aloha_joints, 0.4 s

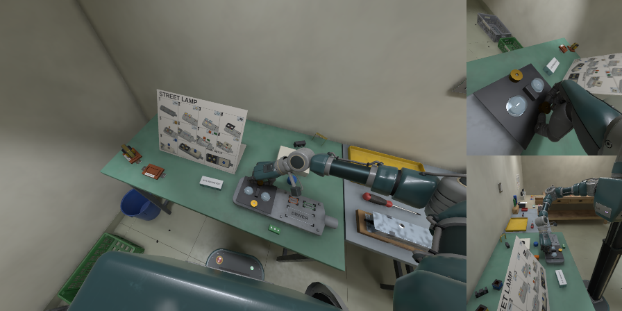R joints 73 47 -105 105 99 -36 -52, 425 -42 894, 5 2 -100, -10 99 2, 13, tips 18 28 107, 17 67 109, 7 45 69, -10 42 62, -21 41 56. Torso joints 800. Base. Camera 124 11 1510, 56 12 -82, 20 -98 0
[1.270, 0.816, -1.841, 1.835, 1.728, -0.627, -0.903, 0.14, 0.018, 0.028, 0.107, 0.017, 0.067, 0.109, 0.007, 0.045, 0.069, -0.010, 0.042, 0.062, -0.021, 0.041, 0.056, 0.800, 0.000, 0.000, 0.000]

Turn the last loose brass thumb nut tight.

[1.270, 0.817, -1.841, 1.835, 1.728, -0.626, -0.903, 0.10, 0.002, 0.031, 0.106, 0.032, 0.063, 0.108, 0.007, 0.045, 0.068, -0.010, 0.042, 0.062, -0.021, 0.041, 0.056, 0.800, 0.000, 0.000, 0.000]
